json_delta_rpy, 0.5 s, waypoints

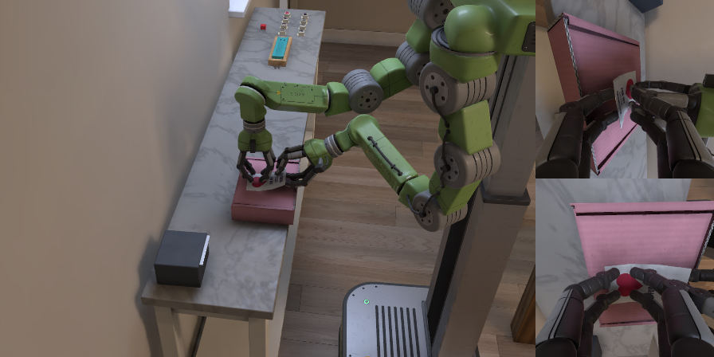R 521 -10 73, -4 10 -99, -100 1 4, 13, tips 18 -14 146, 18 15 147, -18 15 146, -18 -15 146. L 446 -3 89, 82 9 -56, 57 -12 81, 21, tips 18 16 147, 18 -21 147, -18 -16 146, -18 16 147. Base. Camera 353 1304 1154, 8 -77 -64, -99 -10 0

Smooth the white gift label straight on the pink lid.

{"right": {"position": {"x": -0.4, "y": -0.1, "z": -3.6}, "rotation": {"roll": 0.1, "pitch": 0.4, "yaw": 0.0}, "grip": 0.16, "thumb": {"thumb_x": 0.0, "thumb_y": -7.0, "thumb_z": 3.0}, "index": {"index_x": 0.0, "index_y": -0.2, "index_z": -0.1}, "middle": {"middle_x": 0.0, "middle_y": -0.1, "middle_z": 0.0}, "ring": {"ring_x": 0.0, "ring_y": -0.3, "ring_z": 0.1}}, "left": {"position": {"x": -18.3, "y": 2.1, "z": 2.0}, "rotation": {"roll": -4.0, "pitch": 4.5, "yaw": -0.7}, "grip": 0.13, "index": {"index_x": 0.0, "index_y": 4.2, "index_z": 0.1}, "middle": {"middle_x": 0.0, "middle_y": 0.4, "middle_z": 0.1}, "ring": {"ring_x": 0.0, "ring_y": -0.1, "ring_z": 0.0}}, "base": {"forward": 0.0, "left": 0.2, "turn_left": 0.0}}
